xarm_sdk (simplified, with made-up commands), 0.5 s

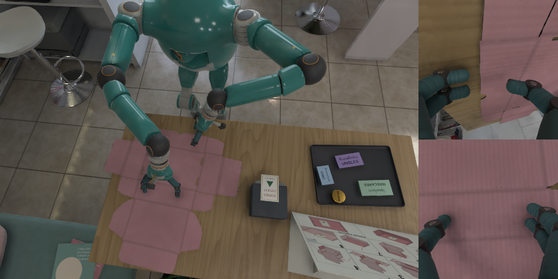R 733 0 21, 47 -6 -88, -4 -100 5, 106, tips 0 -62 145, 12 61 147, -12 61 147. L 491 83 16, 24 -38 -90, 96 -3 27, 45, tips 0 31 130, 12 -31 131, -12 -31 130. Base. Camera 832 247 891, -35 -11 -93, -17 98 -5
right.set_servo_cartesian([733.4, -0.4, 21.4, 176.8, -28.1, -0.9])
right.set_gripper_position(712)
right.move_thumb(0.0, -62.1, 144.9)
right.move_index(11.5, 60.8, 146.6)
right.move_middle(-11.5, 60.7, 146.9)
left.set_servo_cartesian([490.7, 82.7, 16.2, 163.4, 20.8, 82.1])
left.set_gripper_position(304)
left.move_thumb(0.0, 31.5, 129.7)
left.move_index(11.5, -30.9, 131.1)
left.move_middle(-11.5, -30.6, 130.3)
base.move(0.0, 0.0, 0.0)

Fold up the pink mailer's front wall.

right.set_servo_cartesian([733.2, -0.6, 8.5, 174.8, -27.3, 0.0])
right.move_thumb(0.0, -61.2, 146.0)
right.move_index(11.5, 61.2, 146.6)
right.move_middle(-11.5, 60.7, 146.6)
left.set_servo_cartesian([492.6, 84.0, 8.1, 163.4, 20.8, 82.2])
left.move_thumb(0.0, 31.4, 129.7)
left.move_index(11.5, -30.8, 131.1)
left.move_middle(-11.5, -30.9, 130.3)
base.move(0.1, 0.1, 0.0)
